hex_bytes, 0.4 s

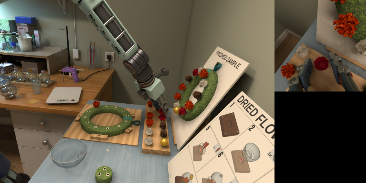R 133 382 714, 45 81 38, 65 0 -76, 40. Camera 410, 3 40 92, 100 -7 0

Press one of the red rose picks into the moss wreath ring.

8017FC7F9800800800D16
